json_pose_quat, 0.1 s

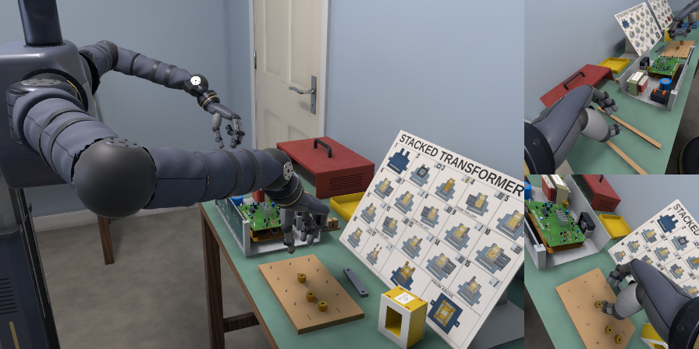R 513 -276 915, 0 0 -100, 82 57 1, 36, tips 15 21 124, 24 72 125, 6 72 125, -10 41 66, -22 39 59. L 467 298 954, -8 -39 -92, -86 49 -14, 22, tips 14 -28 124, 24 -65 125, 6 -65 125, -10 -41 66, -22 -39 60. Base. Camera 244 -1076 1397, 22 90 -37, 97 -24 -2
{"right": {"position": [0.513, -0.276, 0.915], "rotation": [0.000, 0.462, 0.887, 0.003], "gripper": 0.036, "thumb": [0.015, 0.021, 0.124], "index": [0.024, 0.072, 0.125], "middle": [0.006, 0.072, 0.125], "ring": [-0.010, 0.041, 0.066], "little": [-0.022, 0.039, 0.059]}, "left": {"position": [0.467, 0.298, 0.954], "rotation": [0.132, 0.478, -0.854, 0.154], "gripper": 0.022, "thumb": [0.014, -0.028, 0.124], "index": [0.024, -0.065, 0.125], "middle": [0.006, -0.065, 0.125], "ring": [-0.010, -0.041, 0.066], "little": [-0.022, -0.039, 0.060]}, "base": [0.000, 0.000, 0.000]}

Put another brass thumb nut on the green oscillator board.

{"right": {"position": [0.513, -0.295, 0.879], "rotation": [0.000, 0.461, 0.887, 0.000], "ring": [-0.010, 0.041, 0.065], "little": [-0.021, 0.039, 0.059]}, "left": {"position": [0.467, 0.298, 0.953], "thumb": [0.015, -0.028, 0.124], "little": [-0.022, -0.040, 0.059]}}
